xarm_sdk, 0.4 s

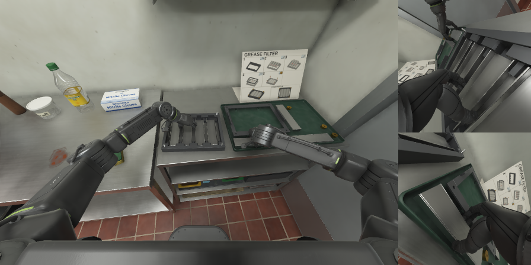R 524 -280 24, 2 -34 -94, 100 6 0, 45, tips 13 11 104, 20 68 105, 5 68 105, -8 34 52, -18 33 47. L 615 65 22, 31 1 -95, -3 100 0, 53, tips 12 -6 104, 20 -72 105, 5 -72 105, -9 -36 47, -18 -35 43. Base. Head 0 50. Camera 130 -1 572, 64 0 -77, 0 -100 0
right.set_servo_cartesian([524.1, -279.6, 24.3, 179.9, 20.1, 93.2])
right.set_gripper_position(470)
right.move_thumb(12.5, 10.7, 104.4)
right.move_index(19.7, 67.9, 105.4)
right.move_middle(5.0, 67.9, 105.1)
right.move_ring(-7.8, 33.8, 52.4)
right.move_little(-17.6, 33.4, 47.2)
left.set_servo_cartesian([614.6, 64.5, 22.3, 179.8, 17.8, -178.4])
left.set_gripper_position(564)
left.move_thumb(11.6, -5.8, 104.5)
left.move_index(19.7, -72.1, 105.4)
left.move_middle(4.9, -71.5, 105.1)
left.move_ring(-8.9, -35.9, 46.8)
left.move_little(-18.4, -35.1, 42.5)
base.move(0.0, 0.0, 0.0)
head.move(0.0, 50.4)

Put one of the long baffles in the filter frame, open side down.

right.set_servo_cartesian([524.2, -280.0, 22.6, 180.2, 20.0, 93.3])
right.set_gripper_position(314)
right.move_thumb(14.3, 33.5, 100.0)
right.move_index(18.7, 55.1, 103.5)
right.move_middle(5.0, 55.1, 102.2)
right.move_ring(-8.0, 33.7, 49.2)
right.move_little(-17.6, 33.4, 45.2)
left.set_servo_cartesian([614.5, 65.9, 44.6, 179.7, 17.8, -178.5])
left.set_gripper_position(649)
left.move_thumb(10.8, 0.0, 104.2)
left.move_index(19.7, -72.5, 105.4)
left.move_middle(5.0, -75.4, 105.1)
left.move_ring(-9.1, -36.2, 46.8)
left.move_little(-18.1, -35.1, 42.5)
base.move(0.1, -0.2, 0.0)
